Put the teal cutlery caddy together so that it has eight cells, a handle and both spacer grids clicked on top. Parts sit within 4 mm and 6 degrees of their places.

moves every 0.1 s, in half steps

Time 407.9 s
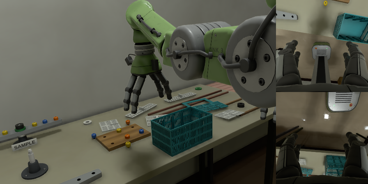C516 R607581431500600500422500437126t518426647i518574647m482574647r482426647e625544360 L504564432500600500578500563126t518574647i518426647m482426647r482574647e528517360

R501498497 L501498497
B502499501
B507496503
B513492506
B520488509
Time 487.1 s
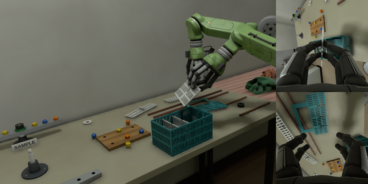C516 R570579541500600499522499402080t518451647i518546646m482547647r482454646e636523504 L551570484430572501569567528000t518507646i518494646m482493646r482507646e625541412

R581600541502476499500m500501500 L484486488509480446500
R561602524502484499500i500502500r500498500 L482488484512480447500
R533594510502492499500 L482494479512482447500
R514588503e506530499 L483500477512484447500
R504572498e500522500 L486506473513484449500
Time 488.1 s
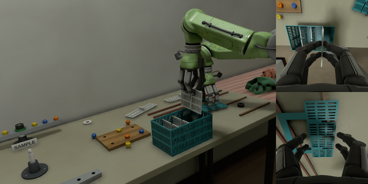C516 R581610547500600500532500405081t518451646i518548646m482548647r482452646e645536504 L547572476495600506585501552000t518507646i518494646m482493646r482507646e605528421

L501498497
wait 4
R501498497
hold
hold
L501500497
L501506497502498499500
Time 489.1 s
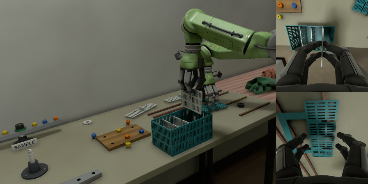C516 R581610547500600500532500405081t518451646i518548646m482548647r482452646e645536504 L547572475495600506585501552000t518507646i518494646m482493646r482507646e605528420

R501498497 L503508497
L502510495
L502510495502500499500
L503510497
L503510497
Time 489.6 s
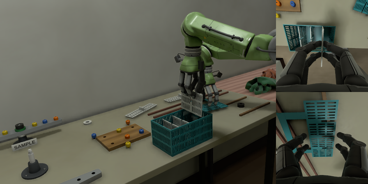C516 R581610546500600500532500405081t518451646i518548646m482548647r482452646e645536504 L547575475496600507585500553000t518507646i518494646m482493646r482507646e605530420

L503510497
L503510497
L503510497497500499500t500485492i500521489r500479489
L502510499
L499510503497500497500
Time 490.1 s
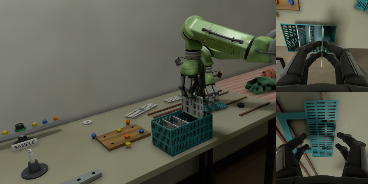C516 R581610546500600500532500405081t518451646i518548646m482548647r482452646e645536504 L547578475497600506585500553000t518507646i518494646m482493646r482507646e605531420

L499508503497500497500
L499508503495500498500
L498510501495500498500
L498510501497500497500
L500510500
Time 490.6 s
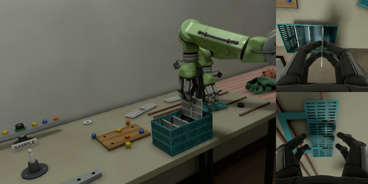C516 R581610546500600500532500405081t518451646i518548646m482548647r482452646e645536504 L547581476500600502585500553000t518507646i518494646m482493646r482507646e603530422

L502510499
L502506499498500501500
hold
L501498497500500500500
hold
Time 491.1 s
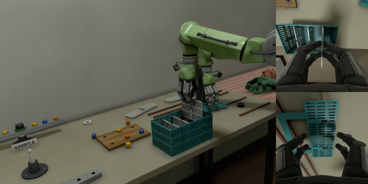C516 R581610546500600500532500405081t518451646i518548646m482548647r482452646e645536504 L546583476500600501585500553000t518507646i518494646m482493646r482507646e603530423

Lt500486492i500520489m500519490r500480489
R501504497 L503500497t500488493i500517491m500516492r500483491
R501510497 L503504497t500489494i500516492m500515493r500484492
R501520497 L502516499t500490495i500515493m500514494r500485493
R502526499 L502528499i500514493m500513494r500486493
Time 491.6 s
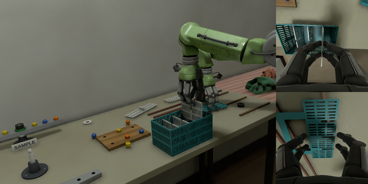C516 R581612546500600500532499405081t518451646i518548646m482548647r482452646e644537504 L547584476500600501585500553000t518507646i518494646m482493646r482507646e603531423

R502524499 L502538499t500491496i500513494m500512494r500487494
R502516499t500502500i500498500m500499500r500502500 L502544499
R501506497t500507500i500495500m500494500r500505500 L501546497i500512494
Rt500510500m500490499r500505500 L501546497m500512495
Rt500504500i500495500m500495500r500506500 L501540497r500488495
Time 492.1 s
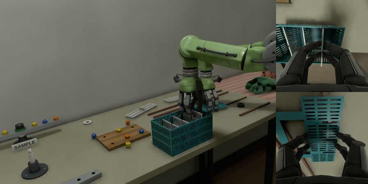C516 R581616546500600500532500405075t518455646i518546646m482546647r482454646e644538504 L546595476500600501585500553000t518508646i518493646m482493646r482507646e603536422

R502500499t500505500i500500501m500501500r500505500 L501534497t500492496i500511495m500510495r500489495
Rt500500501i500502500m500502500r500506500 L502522499t500496498i500505498m500505498r500495498
Rt500502500i500495500m500495500r500505500 L502510499t500501500i500499500m500500499r500500499
Rt500505500i500488499m500488499r500509500 L502502499t500501500m500499500r500501500
Rt500509499i500483499m500483499r500514499 Lt500502500i500499500m500498500r500502500
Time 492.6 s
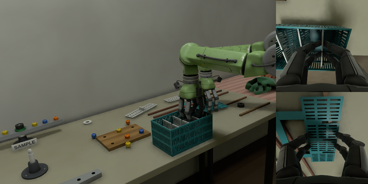C516 R581616547500600500532500405069t518460647i518545647m482544647r482457646e644538504 L547601476500600501585500553002t518509646i518492647m482491646r482508646e603538422

Rr500515499 Lt500502500i500498500m500498500r500502500
L501498497t500504500i500496500m500496500r500504500
Ri500484498m500484498 L502488499t500505500i500494500m500495500r500505500
L500474500m500495500r500505500
L500450500i500496500
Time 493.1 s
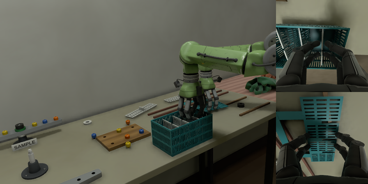C516 R581616547500600500532500405069t518459647i518544647m482544647r482456646e644538504 L547599476500600501585500553012t518514646i518486646m482486646r482513646e603537422

L501430497
L501422497
L501428497
L502446499
L502468499
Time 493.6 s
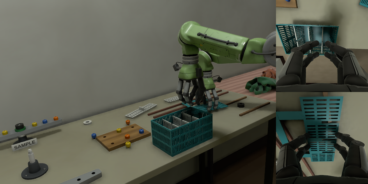C516 R581616546500600500532500405069t518459647i518544647m482544647r482456646e644538504 L546582476499600501585500553015t518515646i518484647m482485646r482515646e603530423

L502486499
hold
hold
L502500499499500503500i500501500
R502498499 L504500500496502511500t500499500i500504499m500503499r500497499
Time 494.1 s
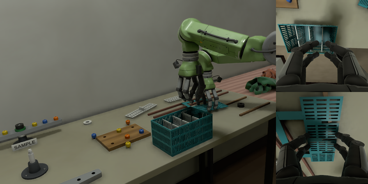C516 R581616547500600500532500405069t518459647i518544647m482544647r482456646e644538504 L546580476498600500585501553014t518515646i518485646m482485646r482515646e603530423

L510500502491506524500t500495498i500509497m500508497r500492497
R502492499 L515500504487510536500t500499500i500502499m500501500r500498500
R503478497 L519498505486512548500t500501501i500497501m500498501r500502501
R503462497 L525496502486514552500
R501434497 L527496497484516553500t500502501r500503501
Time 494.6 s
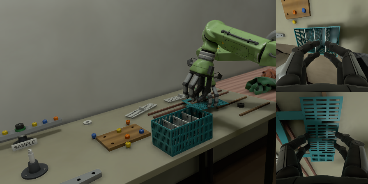C516 R582611546500600500532500405069t518459647i518544647m482544647r482456647e645537503 L550579477461592491582539542013t518514646i518486646m482486646r482514646e615535420

R499410498 L526496495485516555500
R497396497502502499500 L526496491485516555500
R489392496502506499500 L529494487486518552500
R467390495500514500500 L529492485486520554500
R444392492499524498500 L530490483486520554500
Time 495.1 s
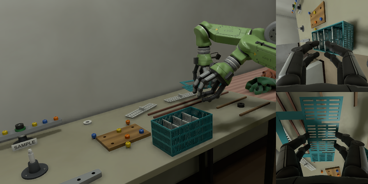C516 R577584546500600500525501403069t518459647i518544647m482544647r482456647e643528504 L556577475421560491557579522014t518515647i518485647m482486646r482515646e627542408

R426398486499534498500e435442522 L530488483488520553500
R416408482500540500500e428444520 L529488481488522553500
R416436478500544500500e432456514 L530488478487524551500
R421464474500544500500e434476509 L531486476487524551500e507508442
R427482468501542502500e441488504 L531486476490522548500e503500468
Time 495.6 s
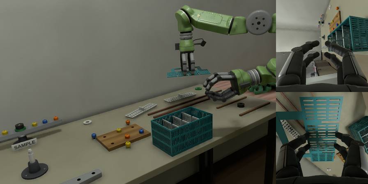C516 R555567541501600500487500401069t518459647i518544647m482544647r482456647e625516508 L563572470402517506518598505014t518515647i518485647m482485646r482515646e632546392

R431492467501542502500e470494500 L527490477492520541500e500504456
R436500464501542502500 L519494483494514527500
R439500461498542501500 L509498490496506515500
R445498459501544502500 L502500495
R450500456501544502500 L501500497499500503500
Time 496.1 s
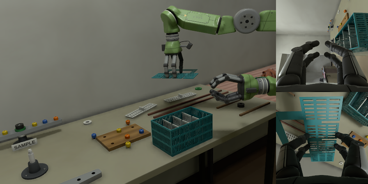C516 R539567531501600500450501413069t518459647i518544647m482544647r482456647e612514507 L566570468401501514501600500014t518515647i518485647m482485646r482515646e632547385

R456498449501542502500
R459498446501542502500
R464498444501542502500
R469498439499544503500
R475498437499544503500
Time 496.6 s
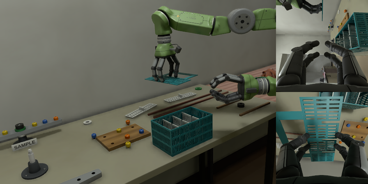C516 R528567516501600500420501440069t518459647i518544647m482544647r482456647e603513501 L566570468401500514500600500014t518515647i518485647m482485646r482515646e632547385

R478500435501542502500
R483498431501542502500
R488498427500542500500
R492498421500544500500
R495498419501544502500
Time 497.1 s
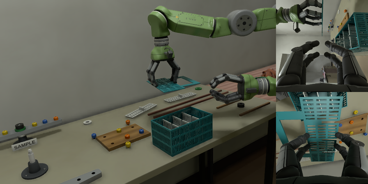C516 R524567497501600501403501475069t518459647i518544647m482544647r482456647e600514492 L566570468401500514500600500014t518515647i518485647m482485646r482515646e632547385

R501498417499542503500
R506498414498542501500
R509498415500540500500
R511498425500534500500
R510498448498524501500
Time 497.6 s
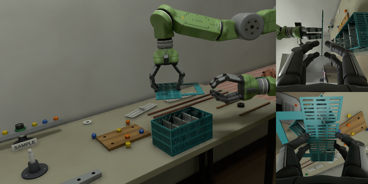C516 R524567477500600501400500508069t518459647i518544647m482544647r482456647e600517482 L566570467401500514500600500014t518515647i518485647m482485646r482515646e632547385

R508498473498512501500
R505498491500504500500
hold
R503498501
hold
hold
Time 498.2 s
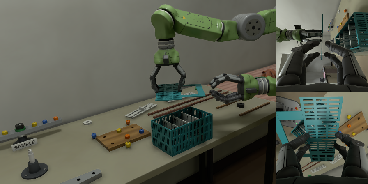C516 R525567473500600501401500513069t518459647i518544647m482544647r482456647e601518480 L566570468401500514500600500014t518515647i518485647m482485646r482515646e632547385

hold
hold
R503498503
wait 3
R504498500 L498498501
Re501494502 L492498501
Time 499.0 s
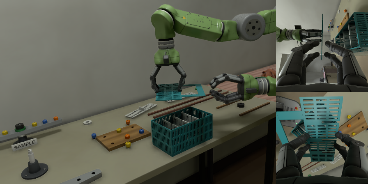C516 R525567474500600501401500513069t518459647i518544647m482544647r482456647e601518480 L566570468401500514500600500014t518515647i518485647m482485646r482515646e632547385

L480500504
L467500505
L459500507
L461498506t500497500i500503500m500502500r500498500
L474500505t500495500i500505500m500504500r500496500
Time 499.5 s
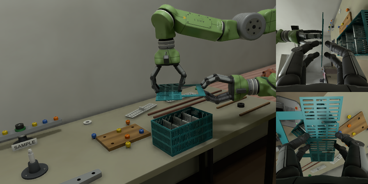C516 R525567474500600501401500513069t518459647i518544647m482544647r482456647e601517480 L557570469401500514500600500013t518515647i518485647m482486646r482514646e633547388

L488500503t500495500r500495500
L498498501t500495500i500505500m500504500r500495500
Lt500495500i500505500m500504500r500495500
L503498501t500495500i500505500m500504500r500495500
Lt500500499i500501500m500504500r500495500
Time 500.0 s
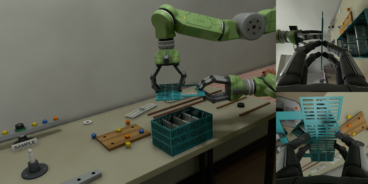C516 R525567474500600501401500513069t518459647i518544647m482544647r482456647e601517480 L555570469401500514500600500000t518507647i518491647m482491647r482508647e633547389

Lt500496498i500507497m500505498r500494498
Lt500487493i500519490m500517491r500483491
Lt500479489i500529482m500527483r500473482
Lt500478487i500532480m500530481r500470480
Lt500479488m500529482r500471481
Li500531481
L503498503
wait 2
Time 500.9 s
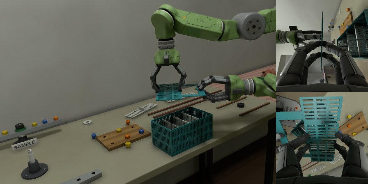C516 R525567474501600501401500513069t518459647i518544647m482543647r482456647e601517480 L555570469401500514500600500000t518506646i518493646m482493645r482506646e633547389

hold
Rt500508499i500486499m500486499r500514499
Rt500501500i500494500m500494500r500506500
Rt500493500i500503500m500504500r500497500
Rt500491500i500507500m500507500r500494500
Rt500490500i500509500m500509500r500493500
Rt500495500i500506500m500505500
Rt500499500i500502500r500498500
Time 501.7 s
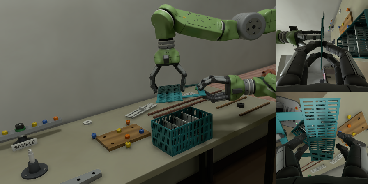C516 R525567474500600501401500513086t518449647i518551647m482550647r482450647e601517480 L555570470401500514500600500000t518506646i518493646m482493646r482506646e633547389

hold
hold
hold
R503496501
R503494501
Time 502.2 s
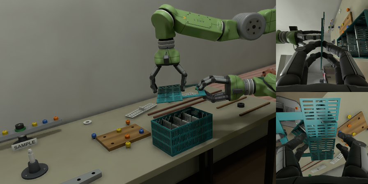C516 R525567474500600501401500513086t518450647i518551647m482550647r482449647e601517480 L555570470401500514500600500000t518506646i518493646m482493646r482506646e633547389

R503484501
R503468501
R508462508
R512466519500496500500
R525482542500490500500t500507500i500495500m500495500r500505500
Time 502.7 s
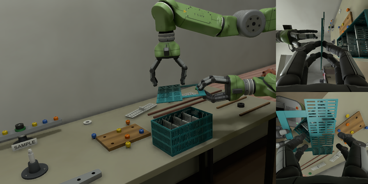C516 R526560475500600501401500512086t518450647i518551647m482550647r482449647e601515481 L555570470401500514500600500000t518506646i518493646m482493646r482506646e633547389

R538500571500482500500t500512500i500489500m500490500r500511500
R550516594500476500500t500512500i500489500m500489500r500512500
R555520607500472500500i500488500m500489500r500512500
R557522610499470498500t500504500i500488500m500488500r500512500e547516547 Le501502502
R558522608499470498500t500508500i500488500m500488500r500512500e546512545 Le501504502
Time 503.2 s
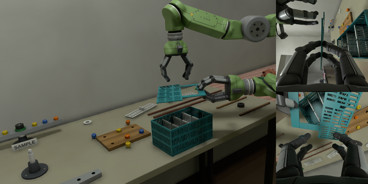C516 R538563499499600500400499490058t518463647i518536647m482537647r482464647e613521492 L555570470401500514500600500000t518506646i518493646m482493646r482506646e633547389

R555522607502470499500t500512500i500488500m500488500r500512500e543512543 L500494500504498498500e501504502
R555522607502472499500t500512500i500488500m500487500r500513500 L494490501510490493500
R555522607502472499500t500512500i500494500m500494500r500506500 L486482502521480489500
R556524609502472499500t500506500i500494500m500494500r500506500 L479474507532472484500
R556540609502470499500t500502499i500497499m500497499r500503499 L476468510539466479500
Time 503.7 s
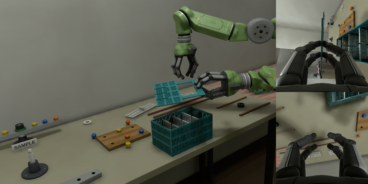C516 R553569528499600500407499464028t518479647i518523647m482523647r482478647e624525503 L552567470400507502507599515000t518506646i518493646m482493646r482506646e631548395

R556566609500470500500t500504499i500491498m500491498r500509498 L474466509541462478500
R555570605500472500500t500502500i500498500m500498500r500501500 L475464509541462478500
R551548598502474499500t500503499i500497499m500496499r500503499 L475464509539462479500
R543522577502478499500t500500501i500502501m500502501r500497501 L476462506538462477500
R531510550502486499500 L477462503540462476500
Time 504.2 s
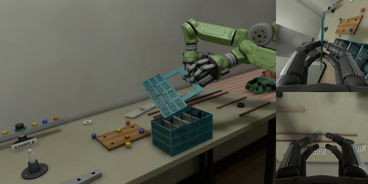C516 R565582553500600499417499444020t518482646i518517646m482517646r482483646e630530512 L546560472407528477514586549000t518506646i518493646m482493646r482506646e626543414

R516504526503492501500t500499501r500498501 L479462503540464476500
Rm500501500 L479462503540464476500
L479462503540464476500
L481462502542462475500
L483466501539464474500
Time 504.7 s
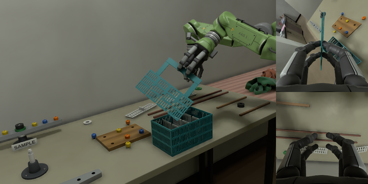C516 R568584558499600500421499439022t518481647i518519647m482519647r482481647e631530514 L540550473430562465507556583000t518506646i518493646m482493646r482506646e616533428

L484466498539464474500
L485470496539464474500
L487474495539464474500
L489480494539462474500
L490488491536462473500
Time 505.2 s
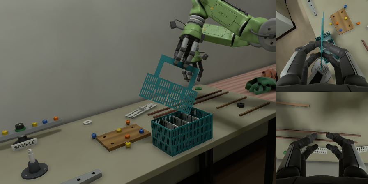C516 R568584558499600500420499439022t518481647i518519647m482519647r482481647e631530514 L537544474459587472485524596000t518506646i518493646m482493646r482506646e604520433

L493500490534462472500
L494510487531460471500
L498518486528460470500
L502528484524464470500
L504528485518472477500t500480489i500531480m500529482r500472482
